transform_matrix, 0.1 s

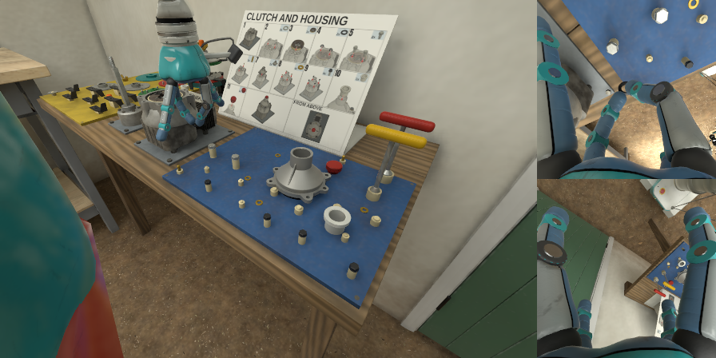R 383 -249 1301, 0 0 -100, 0 100 0, 126, tips 0 -73 123, 72 0 123, 0 72 123, -72 0 123. L 323 472 909, 1 0 -100, 37 -93 0, 4, tips 0 8 123, 85 0 117, 0 -9 123, -85 0 117. Base. Head 47 37. Camera 135 64 1091, 54 58 -61, 73 -68 0
right matrix: -1.000 0.000 -0.002 0.383 0.000 1.000 0.000 -0.249 0.002 0.000 -1.000 1.301; gripper: 0.126; thumb: 0.000 -0.073 0.123; index: 0.072 0.000 0.123; middle: 0.000 0.072 0.123; ring: -0.072 0.000 0.123
left matrix: 0.928 0.373 0.006 0.323 0.373 -0.928 0.002 0.472 0.007 0.000 -1.000 0.909; gripper: 0.004; thumb: 0.000 0.008 0.123; index: 0.085 0.000 0.117; middle: 0.000 -0.009 0.123; ring: -0.085 0.000 0.117
base: 0.000 0.000 0.000
head: 0.823 0.653

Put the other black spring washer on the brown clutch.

right matrix: -1.000 0.000 -0.001 0.383 0.000 1.000 0.000 -0.249 0.001 0.000 -1.000 1.301
left matrix: 0.924 0.382 -0.001 0.324 0.382 -0.924 0.008 0.496 0.003 -0.008 -1.000 0.923; gripper: 0.000; thumb: 0.000 0.004 0.121; index: 0.089 0.000 0.114; middle: 0.000 -0.004 0.120; ring: -0.089 0.000 0.114
head: 0.822 0.652
